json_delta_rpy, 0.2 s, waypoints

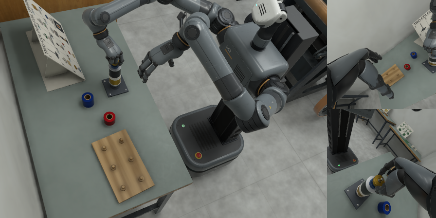R 603 -246 991, 0 1 -100, -38 92 1, 18, tips 16 23 124, 26 69 125, 6 45 63, -14 42 56. L 535 13 1235, 0 0 -100, -100 0 0, 96, tips 17 13 122, 29 -106 123, 6 -107 125, -18 -107 121. Base. Camera 881 560 2058, -31 -40 -86, -90 41 14

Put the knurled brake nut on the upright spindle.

{"right": {"position": {"x": -0.7, "y": -0.6, "z": 0.0}, "rotation": {"roll": -0.1, "pitch": 0.0, "yaw": -0.1}, "grip": 0.03, "thumb": {"thumb_x": 3.1, "thumb_y": 16.9, "thumb_z": -3.8}, "index": {"index_x": -1.0, "index_y": -16.5, "index_z": -4.0}, "middle": {"middle_x": 0.0, "middle_y": 0.0, "middle_z": -0.1}, "ring": {"ring_x": 0.1, "ring_y": 0.0, "ring_z": -0.1}}, "left": {"position": {"x": -1.1, "y": -0.4, "z": 0.5}, "rotation": {"roll": 0.0, "pitch": -0.1, "yaw": 0.0}}, "base": {"forward": -0.1, "left": 0.0, "turn_left": 0.0}}
